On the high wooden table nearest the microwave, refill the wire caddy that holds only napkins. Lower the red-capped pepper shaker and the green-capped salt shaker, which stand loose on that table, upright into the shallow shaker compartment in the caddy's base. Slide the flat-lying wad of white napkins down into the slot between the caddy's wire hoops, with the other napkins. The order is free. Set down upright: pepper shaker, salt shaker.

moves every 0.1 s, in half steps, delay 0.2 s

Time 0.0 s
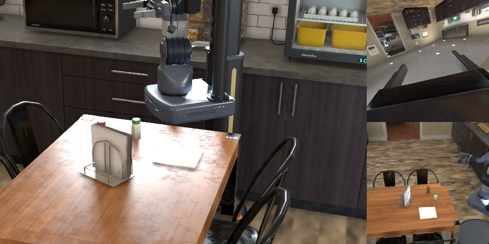C523 R454613760408507461539504408110e488581860

hold
R497502497499500498500
R496508491498502491500
R492516482497504485500
R489526470497506479493
R486532464494506472500
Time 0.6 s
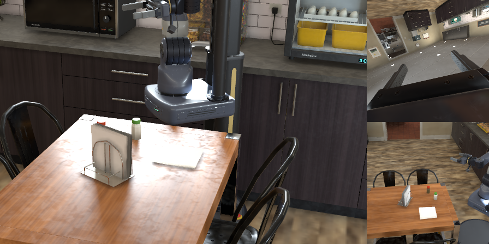C523 R453615758408512462538500407110e490581857

R486536457494508466500
R484538455494508464500
R485538453494508466500
R486536455494508466500
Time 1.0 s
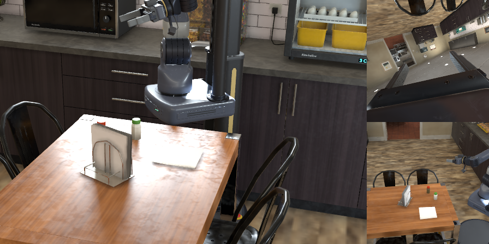C523 R451621750411530466532490406103e493579850

R486538455492508465495
R486538455492508465500
R487538454494508466500
R489536454494508466500
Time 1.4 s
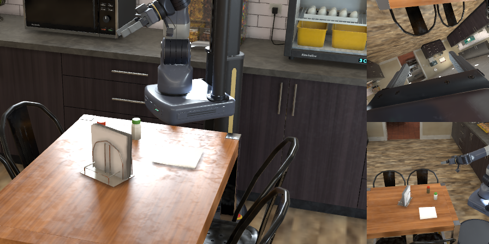C523 R448631738421553470520477405098e496577836

R489536454492508463500
R488534456492506465500
R488534456494506466495
R489536454494508466500
